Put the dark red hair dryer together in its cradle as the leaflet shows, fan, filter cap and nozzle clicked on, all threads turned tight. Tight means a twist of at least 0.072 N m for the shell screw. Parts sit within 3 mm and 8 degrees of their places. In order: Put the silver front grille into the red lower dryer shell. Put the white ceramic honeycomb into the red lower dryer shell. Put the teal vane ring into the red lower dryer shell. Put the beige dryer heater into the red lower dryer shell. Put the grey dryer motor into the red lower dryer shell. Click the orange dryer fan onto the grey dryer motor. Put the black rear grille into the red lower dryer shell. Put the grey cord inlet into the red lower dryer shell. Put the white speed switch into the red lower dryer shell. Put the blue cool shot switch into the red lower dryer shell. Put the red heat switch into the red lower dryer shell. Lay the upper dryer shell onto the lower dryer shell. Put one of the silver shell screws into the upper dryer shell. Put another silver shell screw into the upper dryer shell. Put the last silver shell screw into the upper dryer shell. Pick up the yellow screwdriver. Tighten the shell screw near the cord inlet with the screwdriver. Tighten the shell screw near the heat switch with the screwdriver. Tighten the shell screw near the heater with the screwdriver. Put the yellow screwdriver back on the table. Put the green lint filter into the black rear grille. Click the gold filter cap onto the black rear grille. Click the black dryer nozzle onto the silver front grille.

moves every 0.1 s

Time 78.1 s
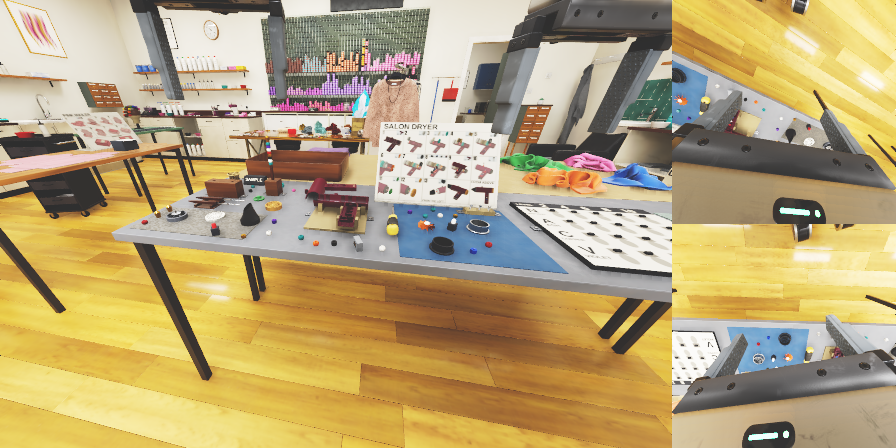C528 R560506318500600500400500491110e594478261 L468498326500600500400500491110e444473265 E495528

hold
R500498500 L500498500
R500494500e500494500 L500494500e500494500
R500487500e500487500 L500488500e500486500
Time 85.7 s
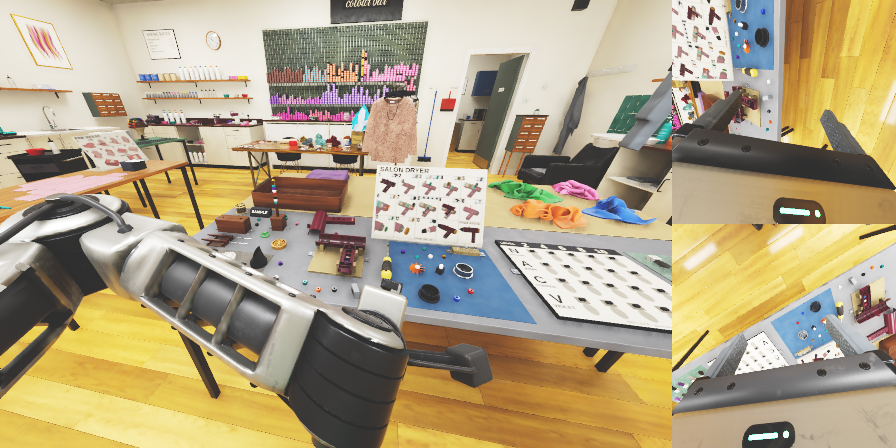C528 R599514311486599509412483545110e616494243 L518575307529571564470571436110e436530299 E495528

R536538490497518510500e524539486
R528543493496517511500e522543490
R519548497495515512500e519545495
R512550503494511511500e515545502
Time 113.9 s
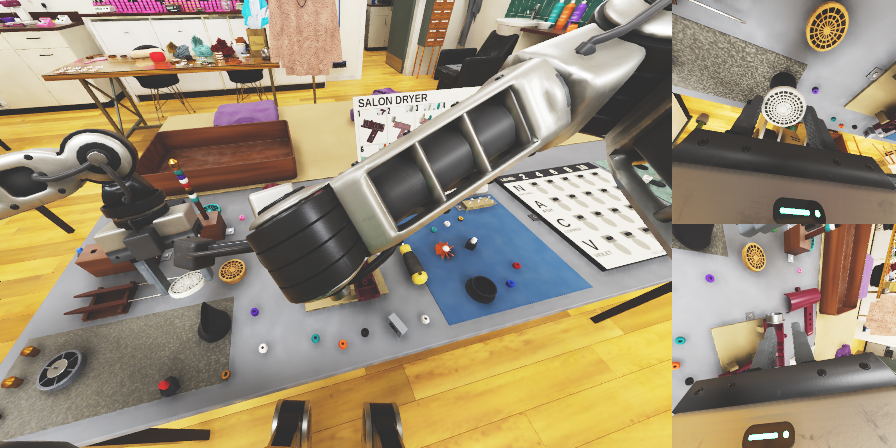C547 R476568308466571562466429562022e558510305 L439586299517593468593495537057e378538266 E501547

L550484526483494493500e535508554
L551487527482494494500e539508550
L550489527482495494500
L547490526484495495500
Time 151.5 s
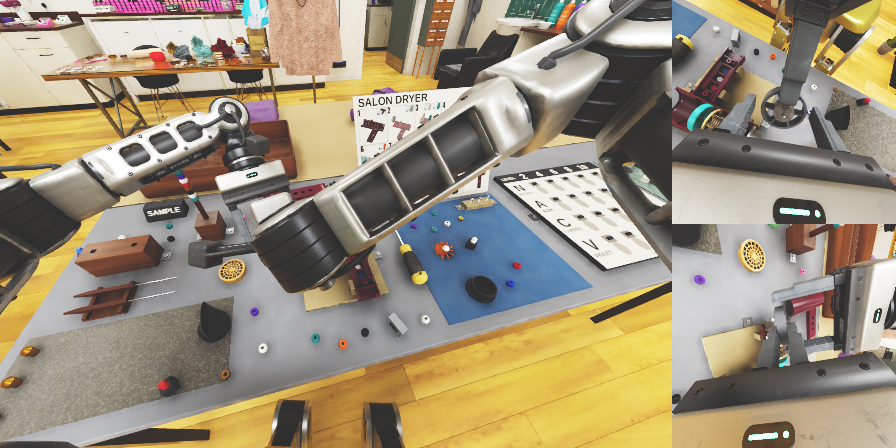C547 R473575313465571562465429562013e555511305 L473579315534571438413500451075e405547295 E501547

L496490508
R504500501498502501500 L493483514500499501500e501484504
R511500504494506503500 L492479517500495502500e500478505
R522500508489512506500 L496482512500489505500
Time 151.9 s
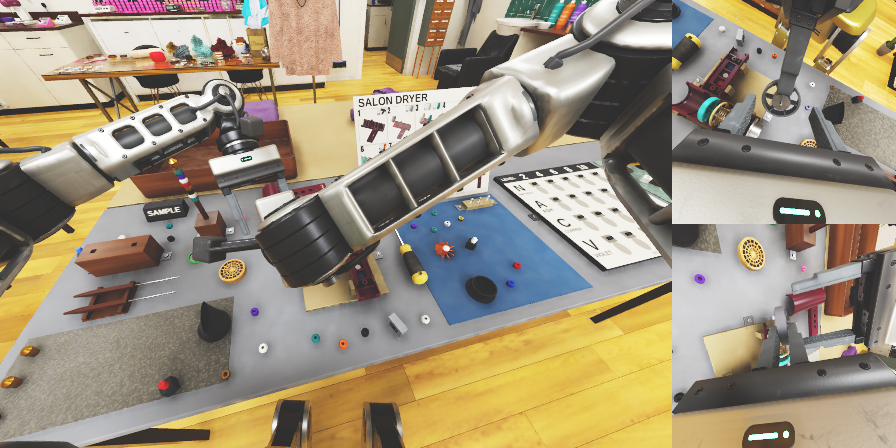C547 R475575314466572560469431566013e558511305 L470573320535571439414499448075e406541297 E501547

R534500512484518509500 L503490501499481508500
R542500514480523510500e548505493 L509497493498475509500
R544500515479526510500 L511499490497472509500
R543500516480527509500 L511500489496472508485
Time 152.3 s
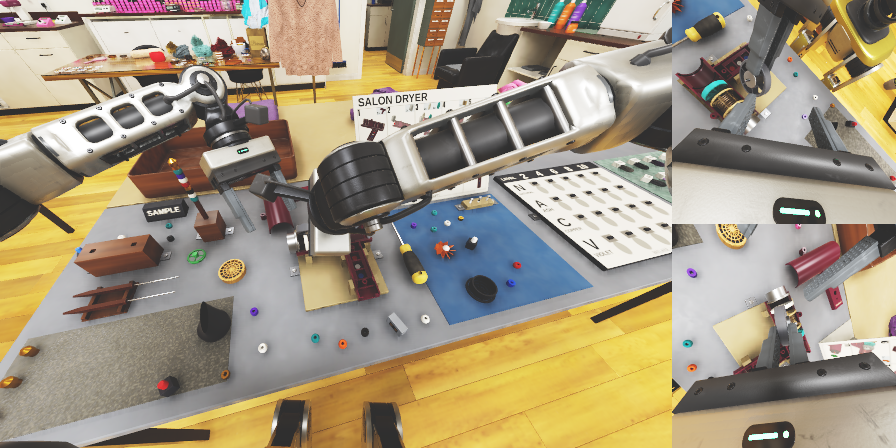C547 R492575320473583548502450587013e576513303 L473570318545575451437487423075e400538293 E501547

R542500516481528508500 L511500489495471507500
R537502516481528506500 L511500489494471506500
R528505516482529505500 L511499489493472505500
R518510516483530503500 L509500491493476503500e486495487
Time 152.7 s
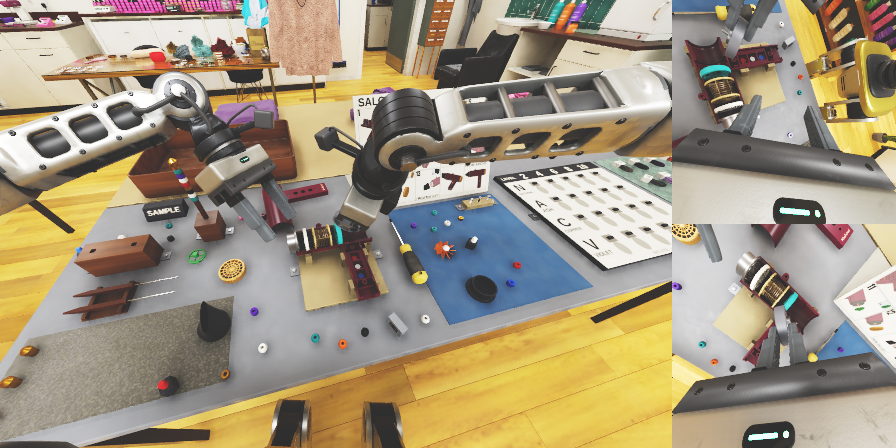C547 R507576327481593533543478587013e588517299 L478570314555576466475476406060e392538287 E501547

R507513516484530502500 L507500494495482501500
R500515516484530501500 L504499497497490501500
R497517516485531500500 L501500499498496500500
R497517516486531498500 L500500500
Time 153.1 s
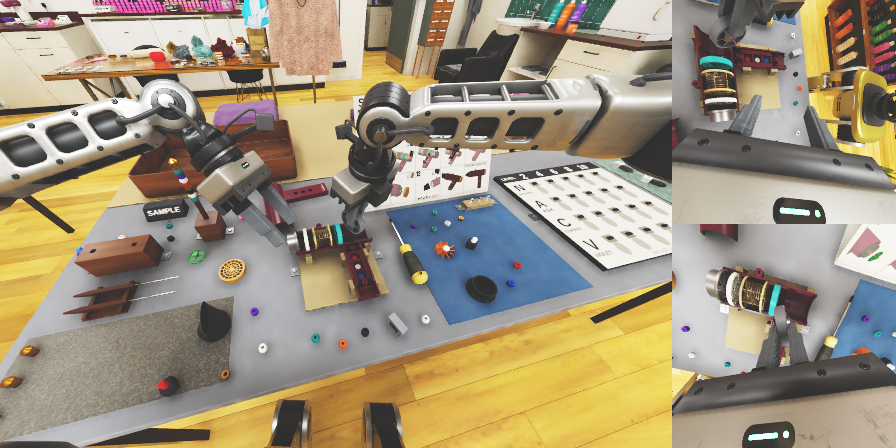C547 R508582334491598516578497562013e582521302 L480570312560575472492471405060e390536284 E501547

R496516516487531497500e471505510
R497513514490527496500e473503508
R498509510493520497500e482506505
R499506506496511498500e489506503
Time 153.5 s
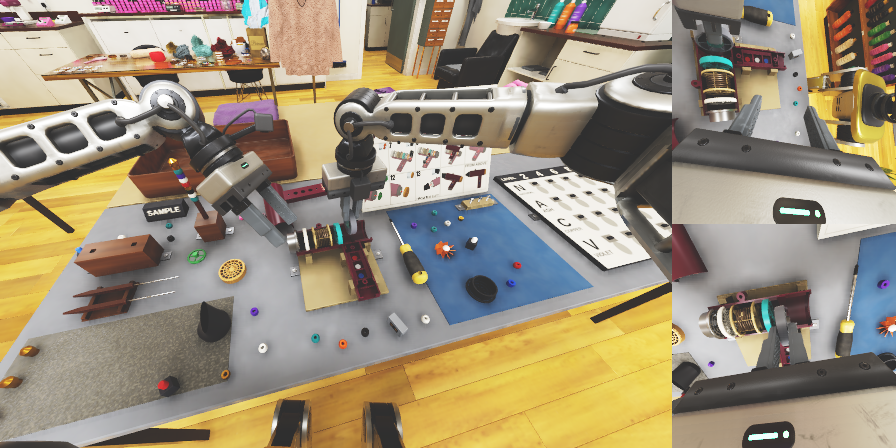C547 R507588339499600501596500528013e571524305 L480570312560575472492470405060e390537284 E501547

Re495500501
R500501500500501500500
hold
R500499500
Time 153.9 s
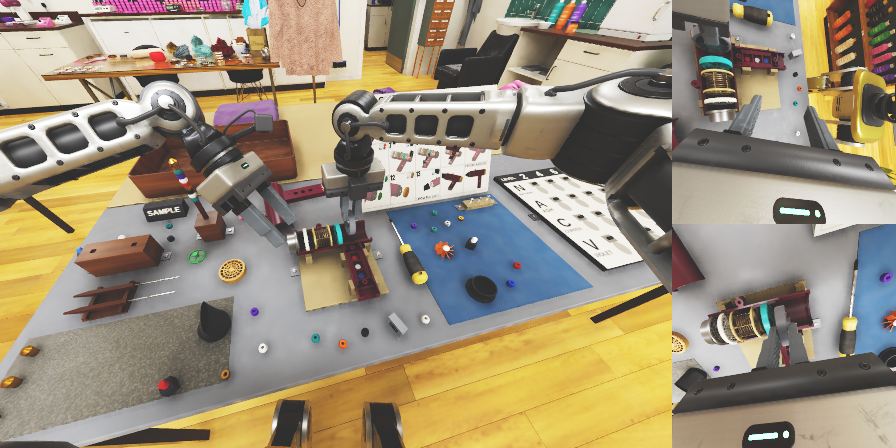C547 R507589340500600500597500523013e570524306 L480570312560575472492470405060e390537284 E501547

R499502500
R499508500500500499500
R500514500
R500516500
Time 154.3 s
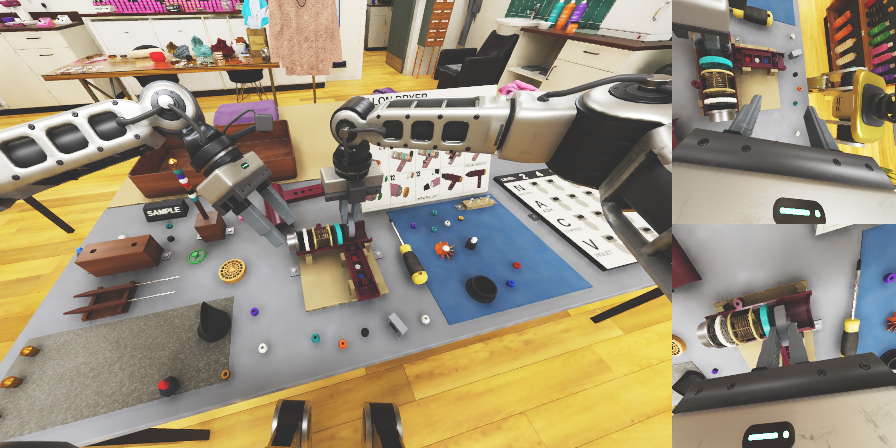C547 R507592340501600500597499523013e569526306 L480570312560575472492470405060e390537284 E501547

R501515500
R500512500
R500509500
R500506500
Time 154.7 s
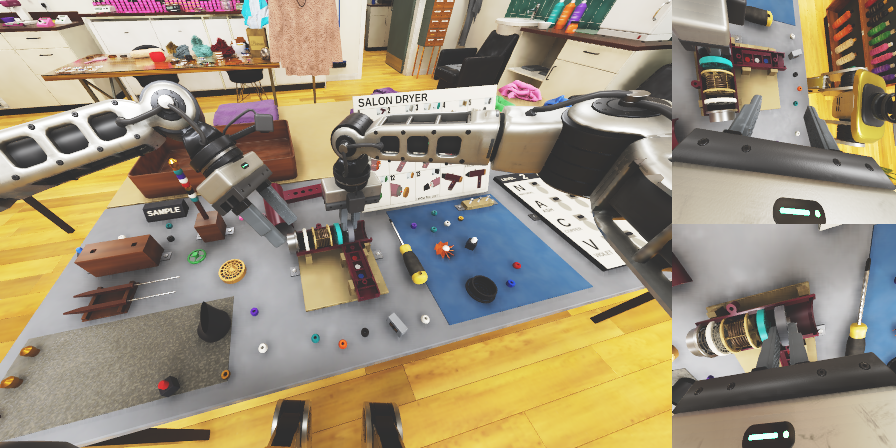C547 R507598340501600500597499523013e569529306 L480570312560575472492470405060e390537284 E501547

R500503500
R500501500
hold
hold
R500500500500500500510
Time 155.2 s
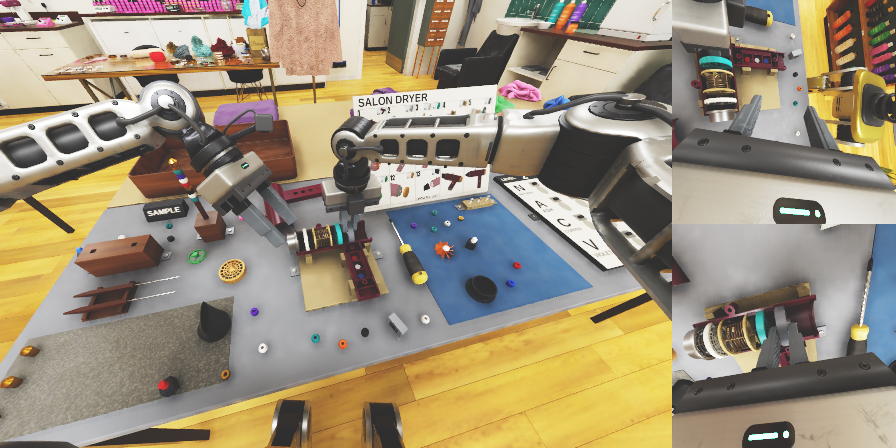C547 R507599340501600500597499523013e569529306 L480570312560575472492470405060e390537284 E501547

R500500500500500500504
hold
hold
hold
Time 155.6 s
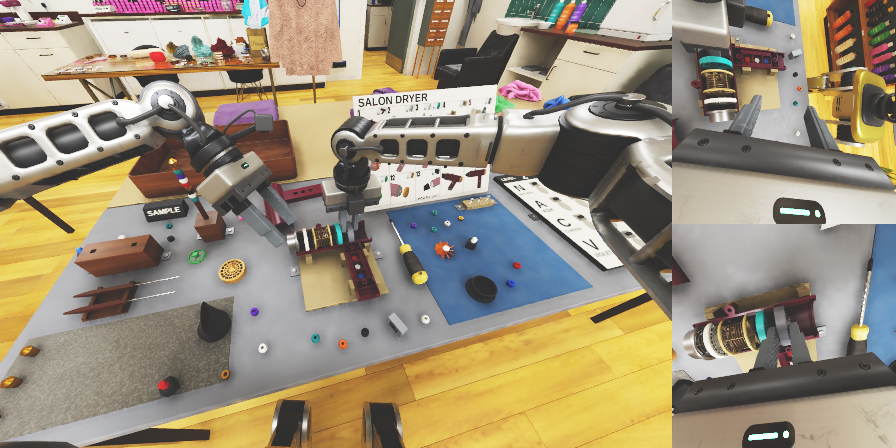C547 R507599340501600500597499523017e569529306 L480570312560575472492470405060e390537284 E501547

hold
R500496500
R500488500
R504480500500501500500
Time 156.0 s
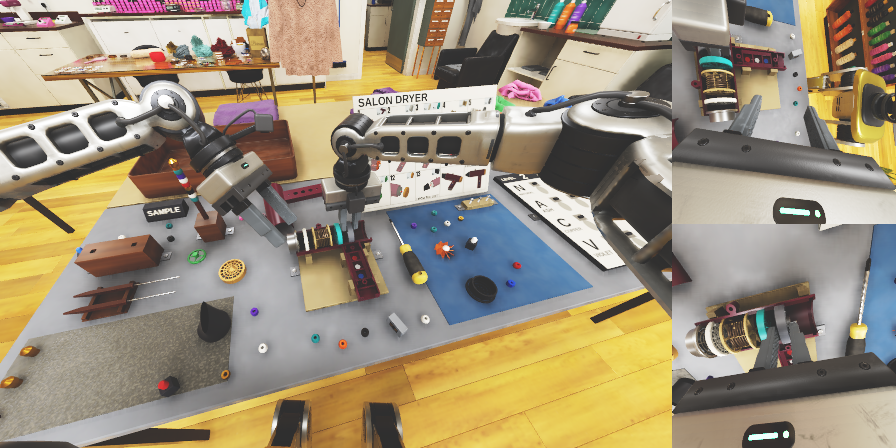C547 R507596340501600500597499523017e569528306 L480570312560575472492470405060e390537284 E501547

R510475499500503500500
R524480497500508500500
R542491495500514500500
R555502493500519500500
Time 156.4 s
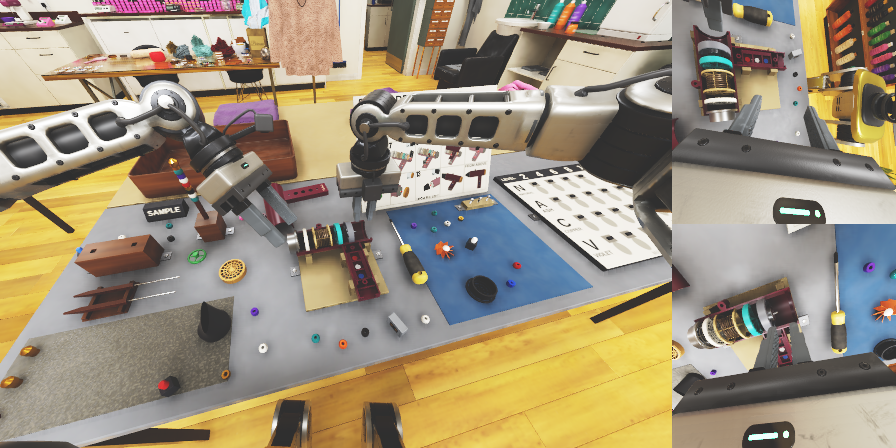C547 R517589339501600501599499512017e579524303 L480570312560575472492470405060e390537284 E501547

R560507493500521500500
R561508493499521500540
R561508492499520500540
R561508492500520500537
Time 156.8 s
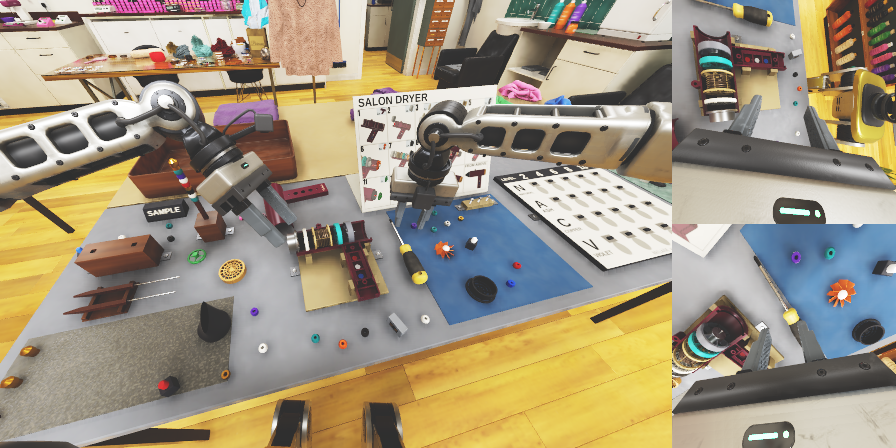C547 R543592336500600500598500481053e600525293 L480570312560575472492470405060e390537284 E501547

R560508493500520500500
R551507494500517500500e528499472
R536505496499512500500e518498480
R520502498500507500500
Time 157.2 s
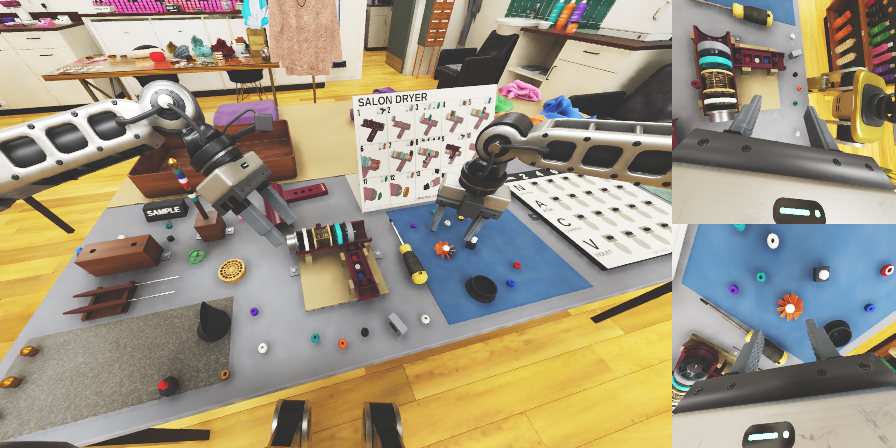C547 R564594333500600500591500458059e612525281 L480569312560575472492470405060e389537284 E501547

R508500499
R502499500500501499500
R500500500
hold
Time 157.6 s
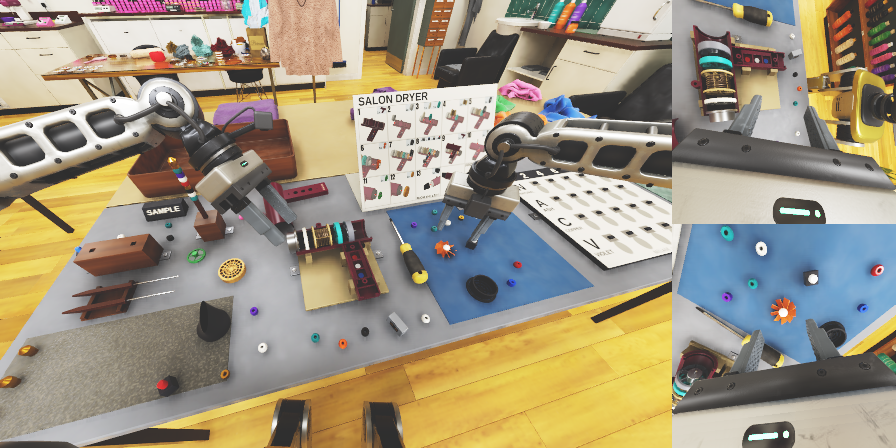C547 R566594333500600500589500455059e613525280 L480569312560575472492470405060e390536284 E501547

R500504500
R500509500
R500519500
R500530501
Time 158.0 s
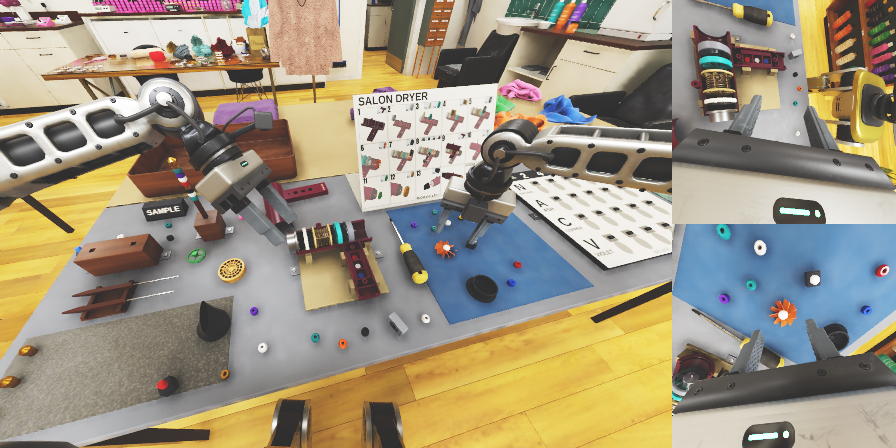C547 R566598333500600500589500455059e613527281 L480569312560575472492470405060e390536284 E501547

R500534500
R500530500
R500521500
R500512500
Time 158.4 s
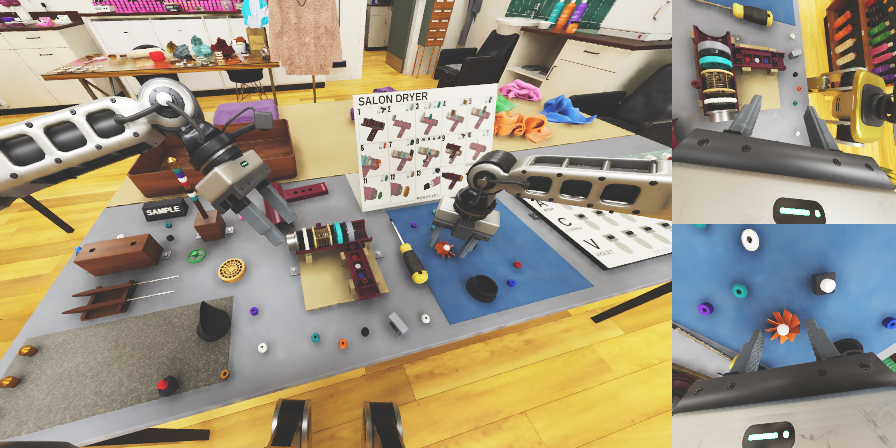C547 R566611333500600500589500455059e611532282 L480569312560575472492470405060e390536284 E501547

R500505500
R500502500
hold
R500500500500500500482
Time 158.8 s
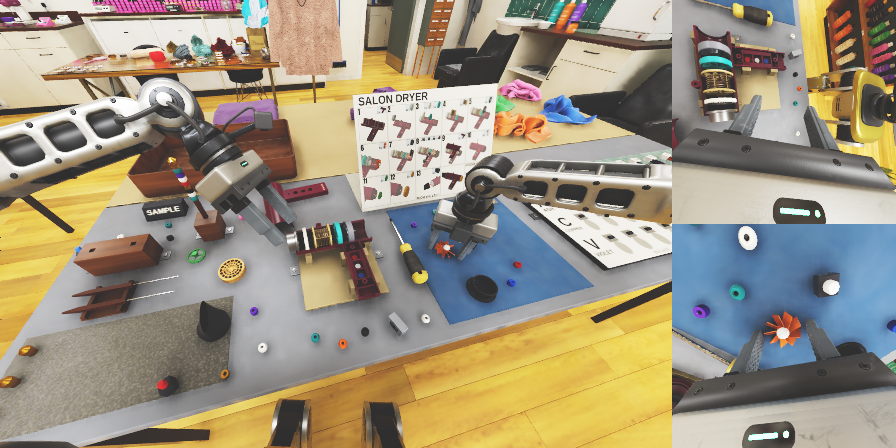C547 R567612333500600500589500455059e611532282 L480569312560575472492470405060e390536284 E501547

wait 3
R500500500500500500492
hold
hold
R500487500 L507500502
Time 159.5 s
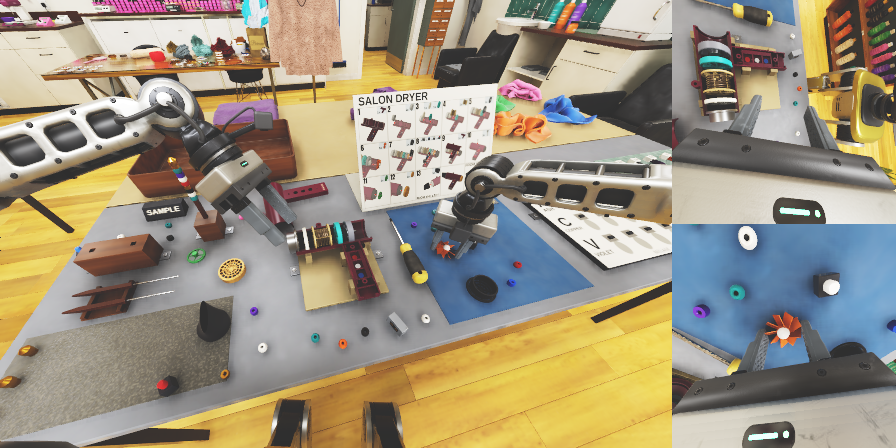C547 R567612333500600500589500455046e611532282 L480569312560575472492470405060e390536284 E501547

R496475498499500502500 L517499504499500498500
R482466491497502511500 L531497507498500496500
R466464483494504520500 L543496510498500495500
R454463477492506527500 L550496511497500494500
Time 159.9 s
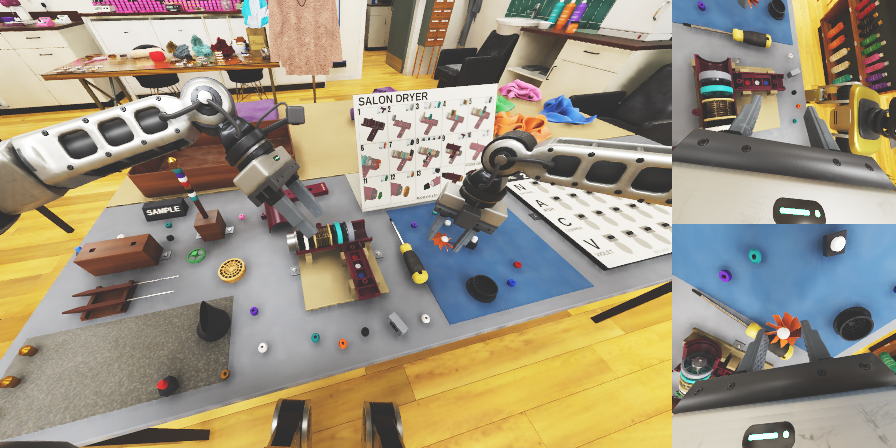C547 R557597328481598495586514451046e614529279 L495568316564571470490468406060e398538292 E501547

R447463474490507531500e509500487 L552496512497500493500e536504524
R446463473489506532500e508501489 L551496512497500493500
R449464474489506531500e507507489 L547496511498499494500
R460472480491505525500e505509492 L536498508498499496500
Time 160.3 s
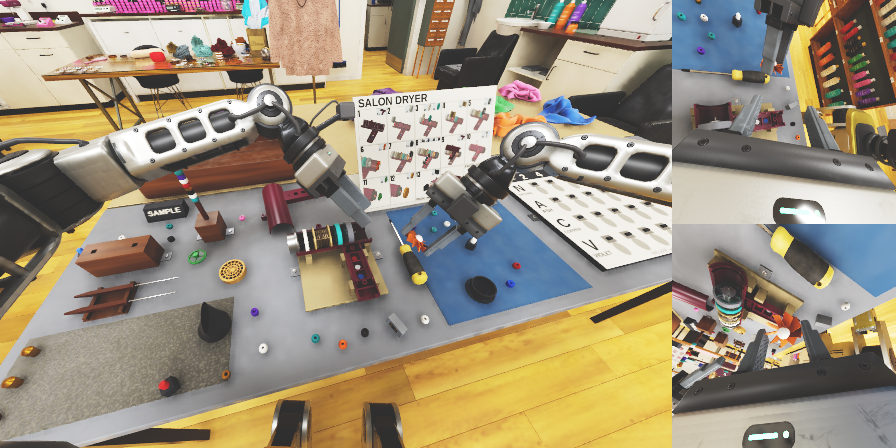C547 R535583317440578485569541440046e618532274 L515568320570563467487465407060e413541301 E501547

R473480487494503517500 L522498506499500497500
R486490493497501508500 L510500503
R495497498499500503500
L500500500
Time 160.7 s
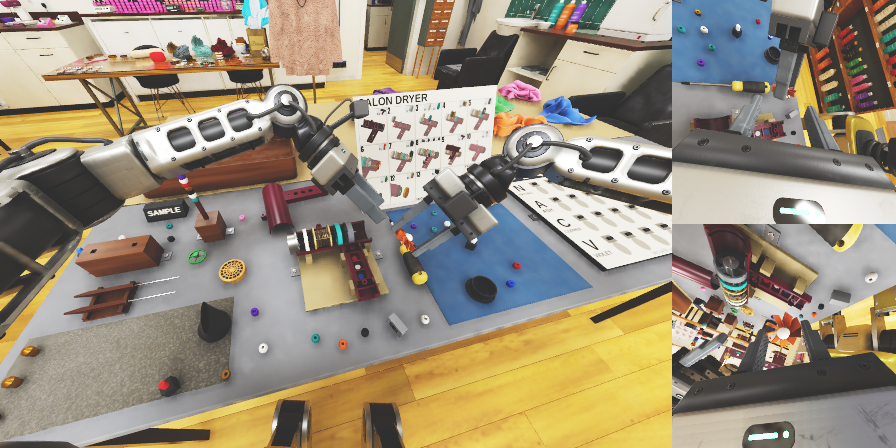C547 R530579315431571483563546437046e618533273 L519567322571562466486465407060e419542303 E501547

hold
hold
hold
L506504497
L513509494
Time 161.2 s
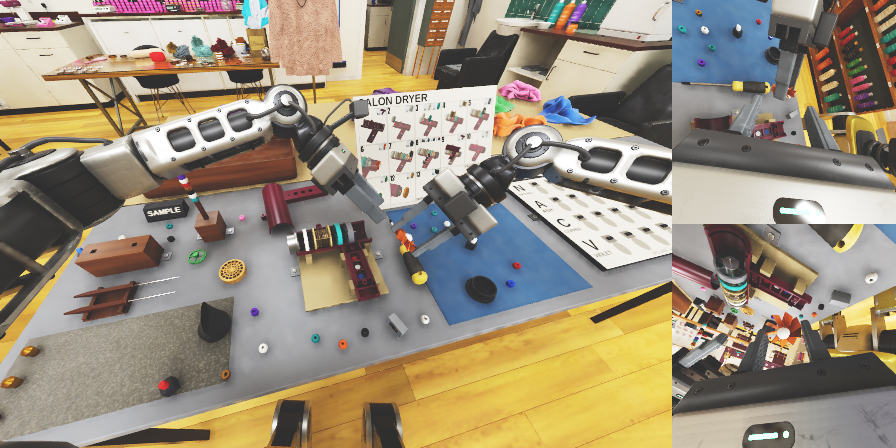C547 R530579315431571483563546437046e618533273 L520567321571562466487465407060e419542303 E501547

L518515491501500500500
L520518490
L520517490
L517515492
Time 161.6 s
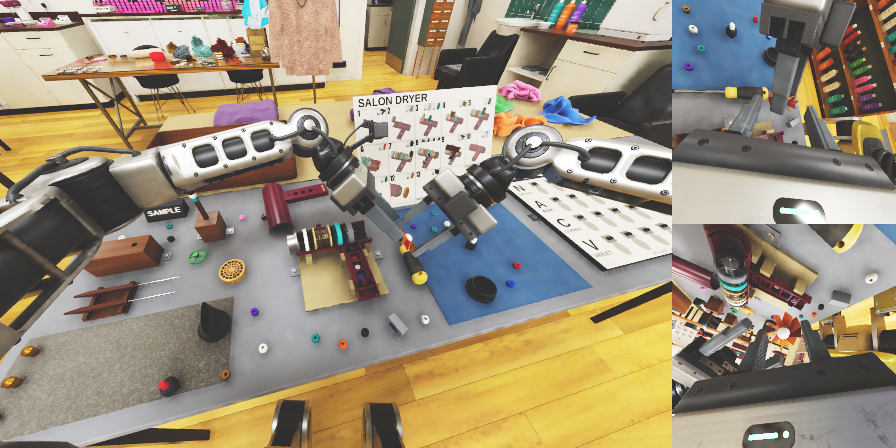C547 R530579315431571483563546437046e618533273 L528574317571562467486466407060e424545304 E501547

L512511495
L507506497
L503503499
hold
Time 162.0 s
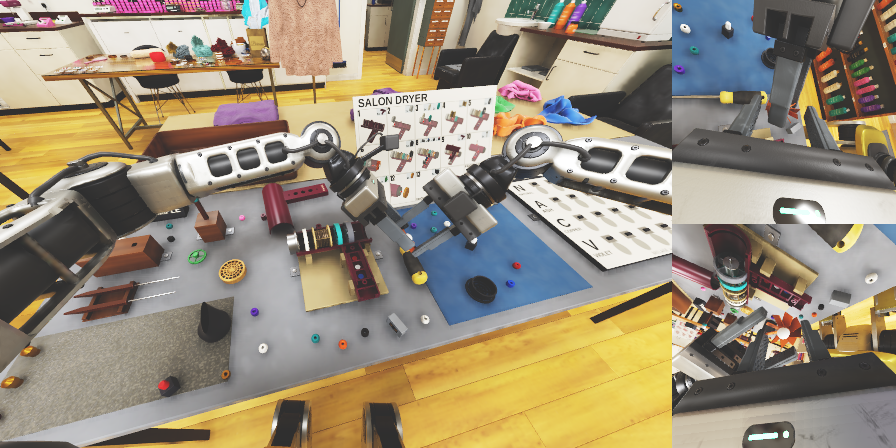C547 R530579315431571483563546437046e618533273 L532577316571562467487466407060e427547305 E501547

L500500500
L500499500500500500471
hold
hold
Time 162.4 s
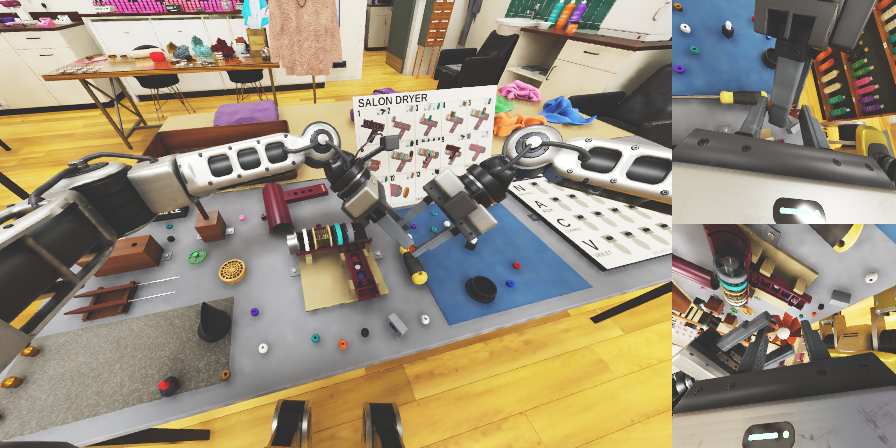C547 R530579315431571483563546437046e618533273 L532577316571562467487466407044e427547305 E501547

hold
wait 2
R500500500500500500513
hold
hold
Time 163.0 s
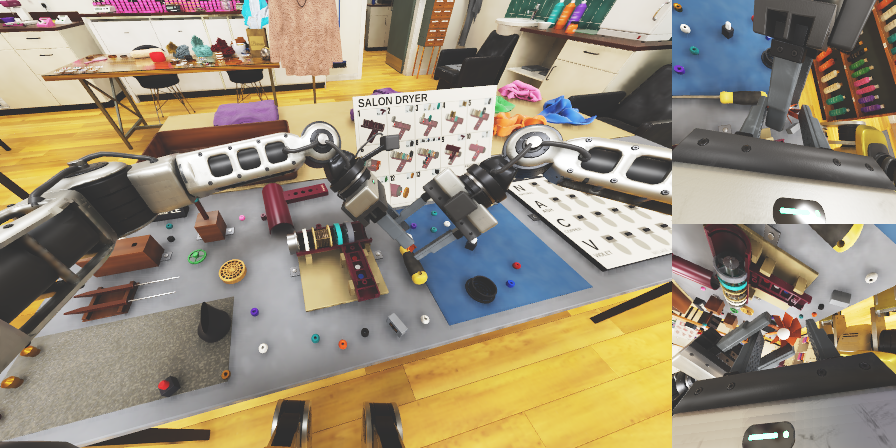C547 R530579315431571483563546437059e618533273 L532577316571562467487466407044e427547305 E501547

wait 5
R503497501
R508492502
R517487503500501498500 L498502503501499503500
R527484503500501496500 L495506508502499508500
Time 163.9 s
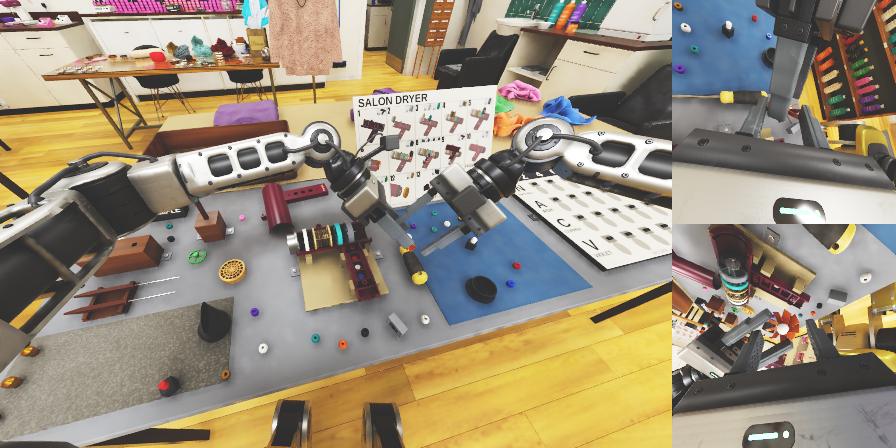C547 R534576315432571483563545437059e619532271 L532578316570563468488466407044e427546305 E501547

R536493500501502489500 L491511515504498516500
R545511495502503480500 L486516524507496524500
R550526490503505474500 L482519530509494529500
R552532488503506471500 L480519533510493531500
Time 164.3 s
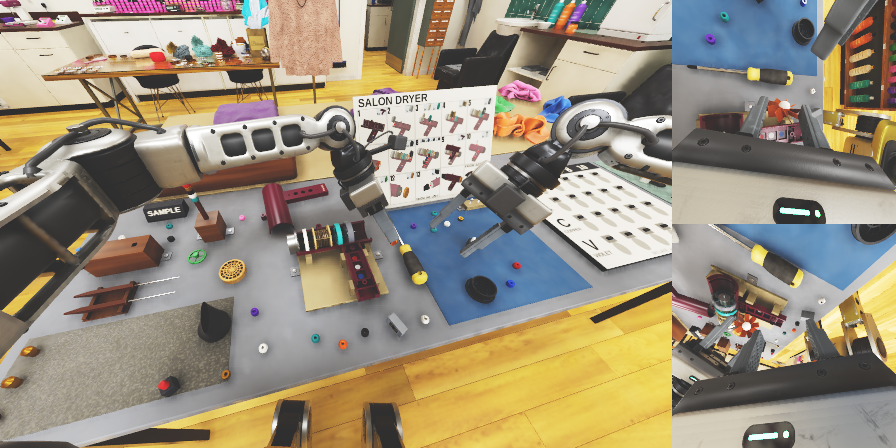C547 R552579314452587488569530435059e624529264 L526584325548584477503472404044e434536308 E501547

R553534488504506470516 L479519533512492531500
R553533489505506470500 L478518533513492530500
R545527490505506474500 L481514528511493526500
R531518493504504482500 L487509521508495519500
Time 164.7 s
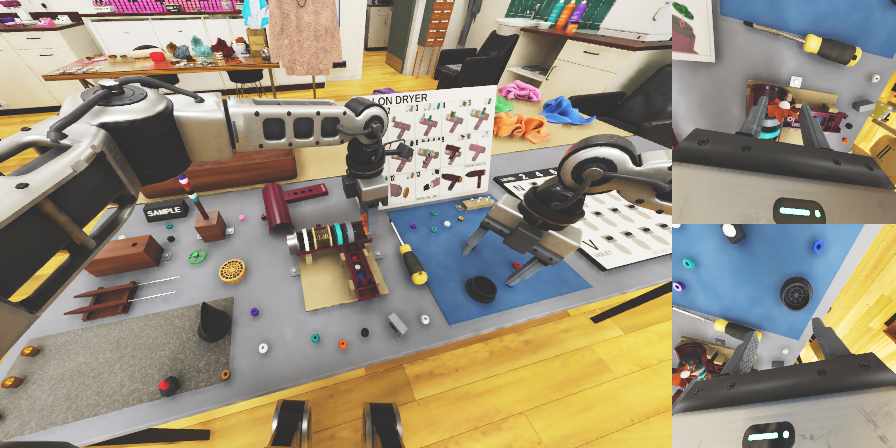C547 R573592309490599497570505429075e626529257 L517591339510599495521493402044e448527309 E501547

R518510496502502489500 L492505512505497511500
R507504498501501495500
hold
hold
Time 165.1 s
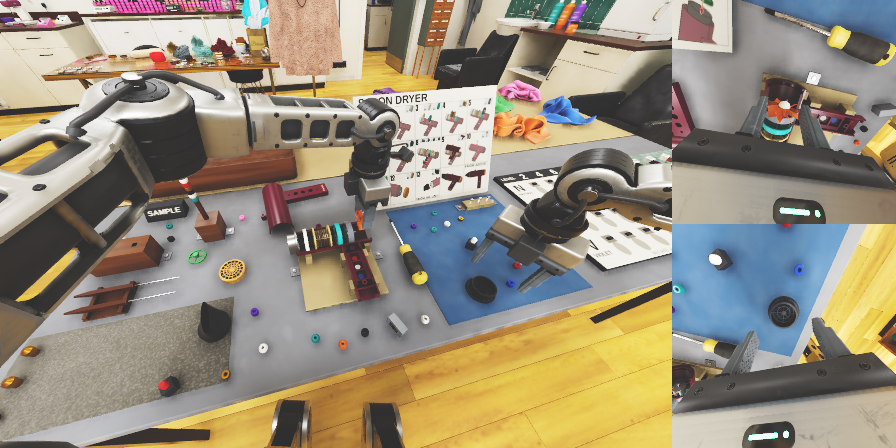C547 R578595308500600500569500428075e627530256 L515593342500600500524500403044e452526309 E501547

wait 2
L501505500500501500500
L501510501
L501514501
L501515500
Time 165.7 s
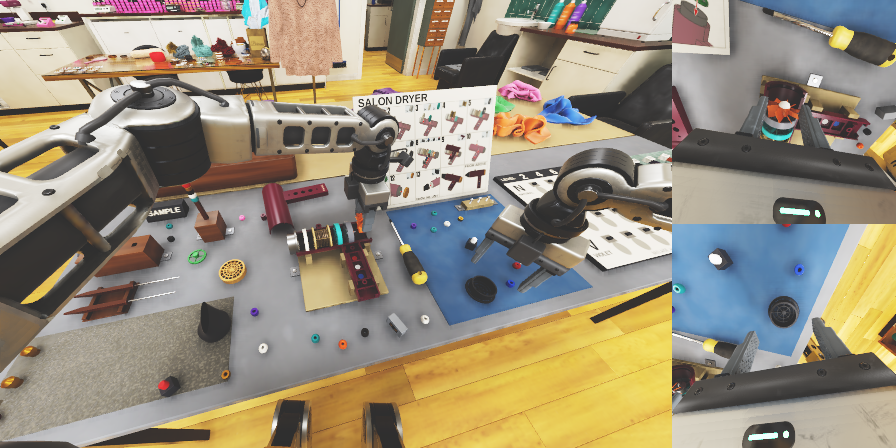C547 R578595308500600500569500428075e627530256 L515596342500600500523500403044e453528309 E501547

L501515499
L500513500
L499510500
L499506500
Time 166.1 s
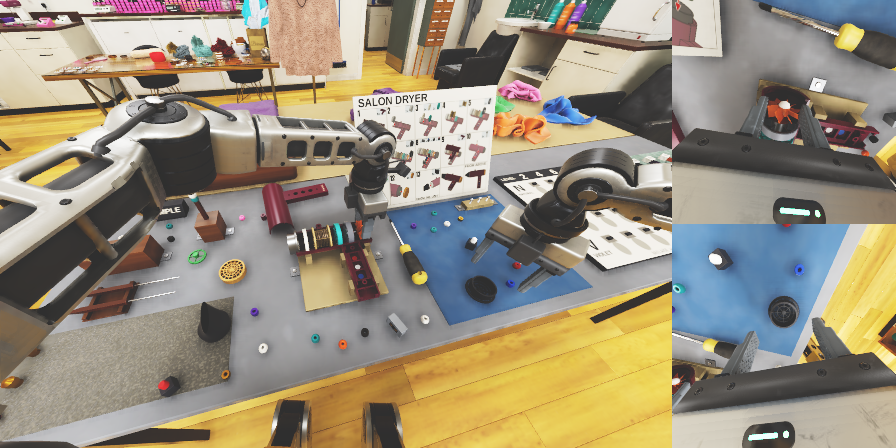C547 R578595308500600500569500428075e627530256 L515602342500600500523500403044e453531308 E501547

L497503500
L496501499
L496500499
L497499499
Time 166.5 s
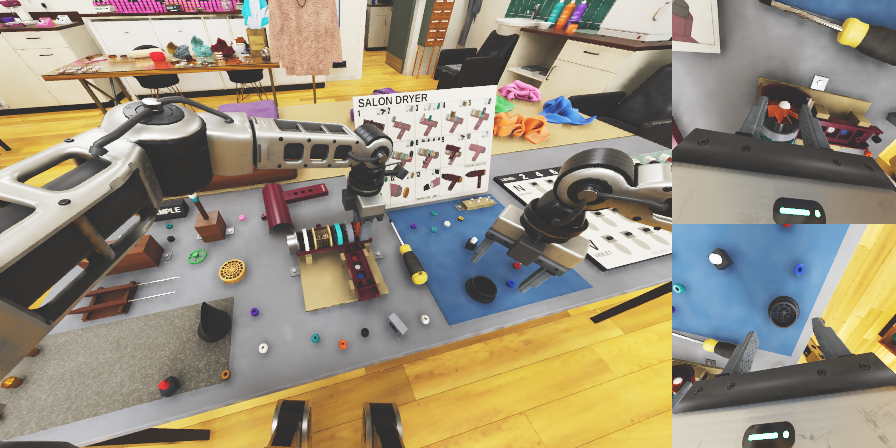C547 R578595308500600500569500428075e627530256 L514603342500600500523500403044e452531309 E501547

hold
L499500500
hold
hold
L498500499
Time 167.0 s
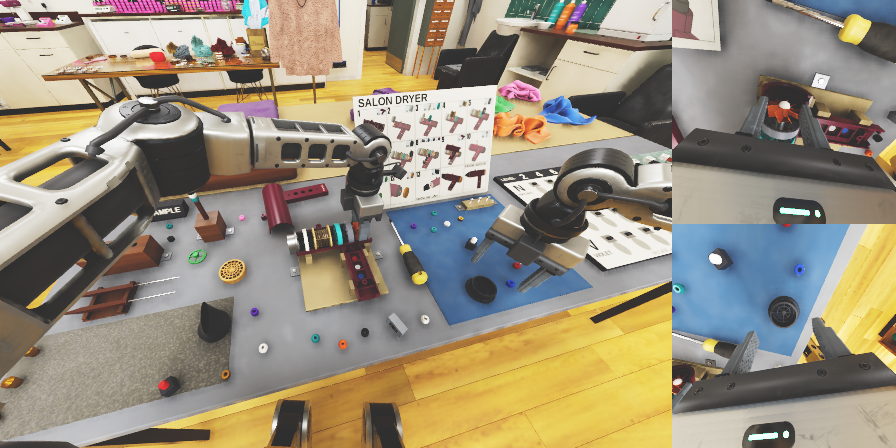C547 R578595308500600500569500428075e627530256 L513602342500600500523500403044e451531309 E501547

L496500499
L493500499
L491500498
L489500498
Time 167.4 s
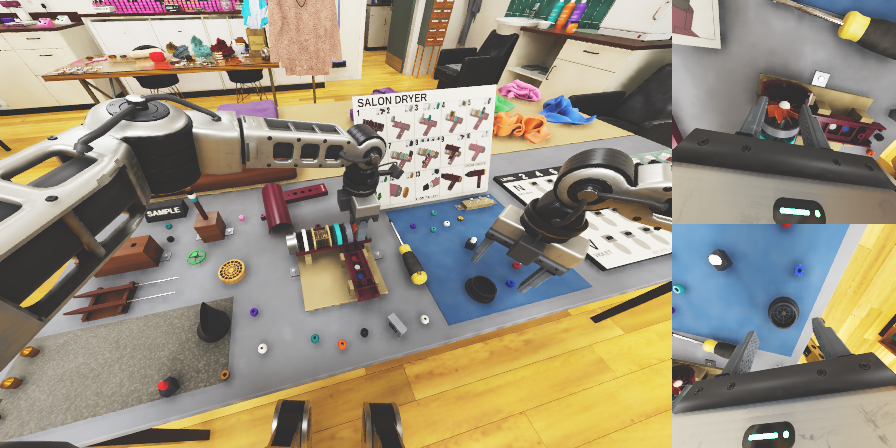C547 R577595308500600500569500428075e626530256 L512602341502600501523500403044e448530309 E501547

L488501498499500502500
hold
R499499500 L489501498
hold
hold
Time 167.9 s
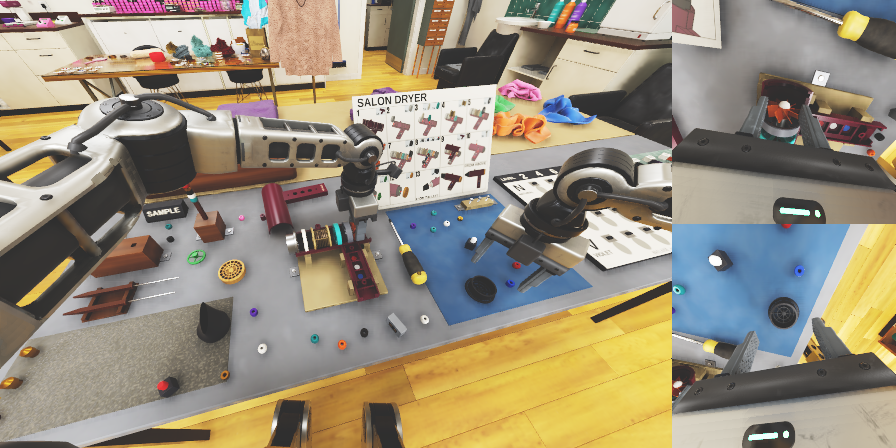C547 R577595308500600500569500428075e626530256 L512602341504600501523500403044e447530309 E501547

hold
L491502498
L493502498
L497502499
L501501500
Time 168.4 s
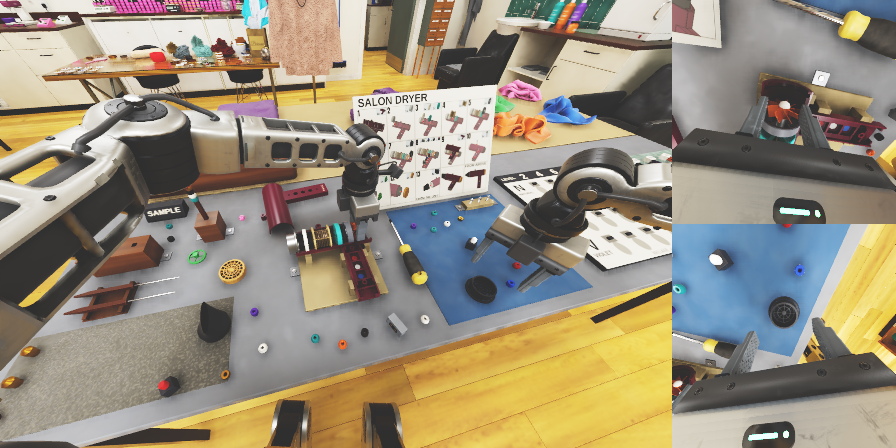C547 R578595308500600500569500428075e626530256 L512602341502600501523500403044e448531309 E501547

L503501501
L504501501
L504500501
hold
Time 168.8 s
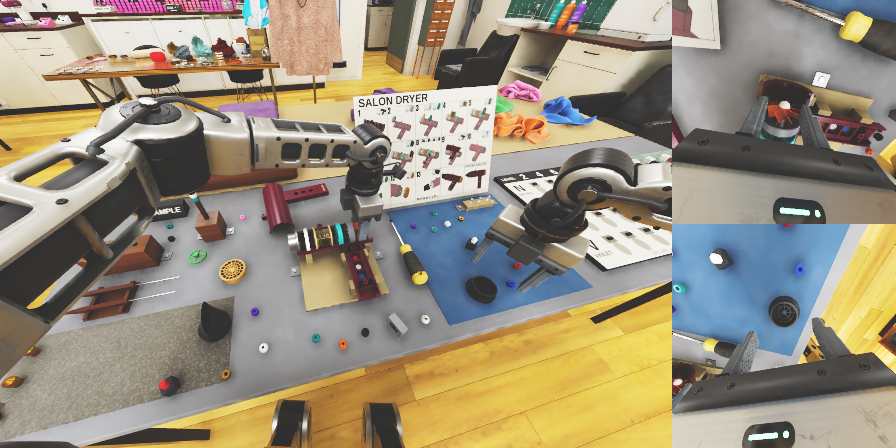C547 R578595308500600500569500428075e627530256 L513602342499600500523500403044e452531309 E501547

hold
hold
R501506500 L501500500
R501514500 L499500500501500499512
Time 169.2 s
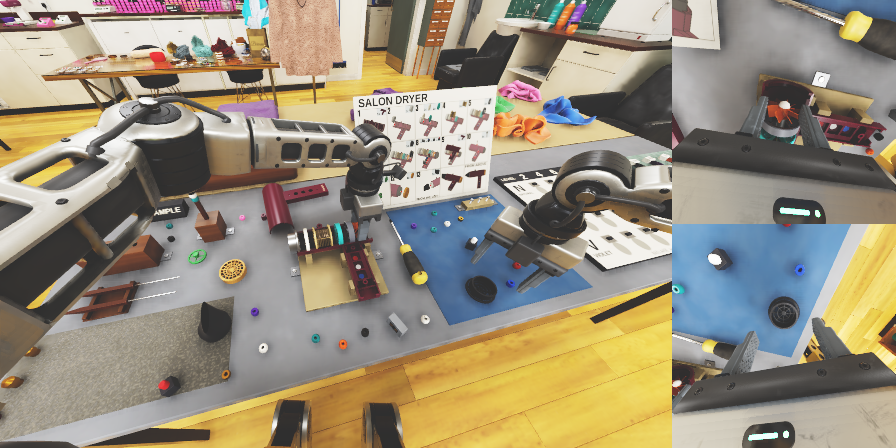C547 R578597308500600500569500428075e627530256 L513602341500600500522500403044e451531309 E501547

R500525500e499502505
R500531501
R500529501
R500524500 L500499500
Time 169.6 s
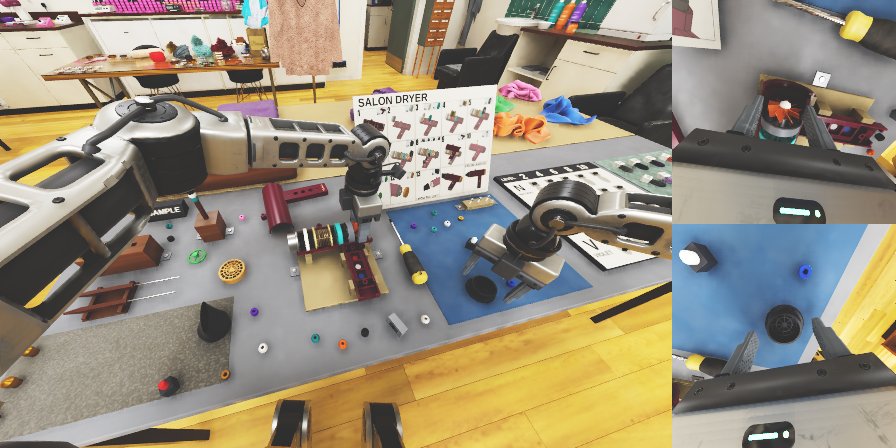C547 R578608308500600500569500428075e626532258 L513602341500600500522500403056e451531309 E501547

R500515500 L500495499
R500508500 L500489500
L500481500
R500501500500500500468 L500476500
